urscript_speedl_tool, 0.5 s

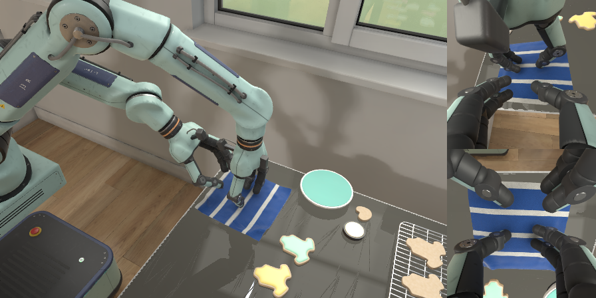R 63 691 604, 0 100 1, 54 -1 84, 39, tips 0 -32 177, 15 31 179, -15 30 178. L -3 661 647, 67 73 -13, -38 19 -90, 36, tips 0 30 176, 15 -29 178, -15 -28 178. Camera 1475, 0 66 75, 100 0 0

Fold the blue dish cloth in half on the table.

speedl(in_tool([0.000, -0.001, 0.010, 0.00, 0.00, 0.00]), a=5) # right
rq_move(189) # right
set_thumb([0.000, 0.000, 0.000]) # right
set_index([0.000, 0.000, 0.000]) # right
set_middle([0.000, 0.000, 0.000]) # right
speedl(in_tool([0.000, 0.000, 0.000, 0.00, 0.00, 0.00]), a=5) # left
rq_move(195) # left
set_thumb([0.000, 0.000, 0.000]) # left
set_index([0.000, 0.000, 0.000]) # left
set_middle([0.000, 0.000, 0.000]) # left
